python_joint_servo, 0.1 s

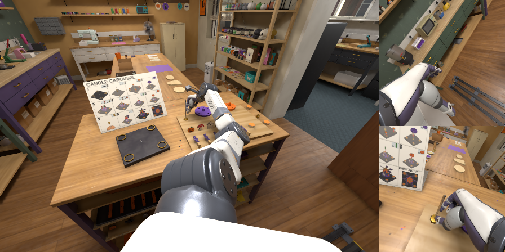R joints -35 56 76 57 67 -63 4, 208 -880 84, 35 13 -93, 39 -92 2, 6, tips 15 31 124, 15 61 126, 6 44 74, -10 40 66, -21 39 59. L joints 58 55 -31 112 58 -96 35, 555 313 247, 0 0 -100, -100 0 0, 96, tips 15 12 123, 21 -106 124, 4 -106 125, -13 -107 122, -28 -104 102. Torso joints 712. Base. Head -81 37. Camera 64 -85 577, 13 -78 -61, -99 -16 0
right.servo_j([-0.605, 0.982, 1.330, 1.000, 1.168, -1.094, 0.071])
right.gripper.move(0.006)
right.move_thumb(0.015, 0.031, 0.124)
right.move_index(0.015, 0.061, 0.126)
right.move_middle(0.006, 0.044, 0.074)
right.move_ring(-0.010, 0.040, 0.066)
right.move_little(-0.021, 0.039, 0.059)
left.servo_j([1.012, 0.967, -0.542, 1.949, 1.013, -1.684, 0.619])
left.gripper.move(0.096)
left.move_thumb(0.015, 0.012, 0.123)
left.move_index(0.021, -0.106, 0.124)
left.move_middle(0.004, -0.106, 0.125)
left.move_ring(-0.013, -0.107, 0.122)
left.move_little(-0.028, -0.104, 0.102)
torso.move(0.712)
base.move(0.000, 0.000, 0.000)
head.move(-1.408, 0.651)

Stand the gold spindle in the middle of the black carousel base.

right.servo_j([-0.583, 0.973, 1.301, 0.987, 1.168, -1.072, 0.060])
right.gripper.move(0.007)
right.move_thumb(0.015, 0.031, 0.125)
right.move_index(0.015, 0.062, 0.126)
head.move(-1.406, 0.652)
